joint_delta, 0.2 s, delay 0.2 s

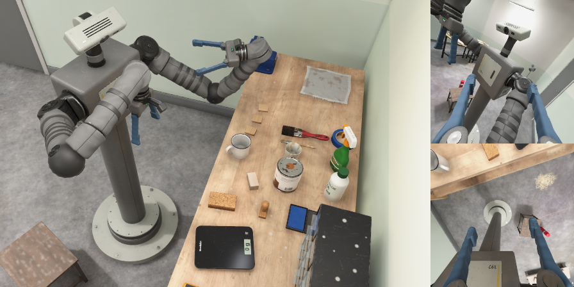R joints 115 33 -74 121 -102 129 -141, 327 -94 324, 0 0 -100, 16 -99 0, 124. L joints 54 19 8 98 -94 162 -67, 315 249 421, -77 -63 -8, -62 72 32, 124. Camera 1019 -750 1344, -33 55 -76, 84 55 3

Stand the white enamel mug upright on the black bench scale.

R500499499499500501499500 L473770302479468402232500
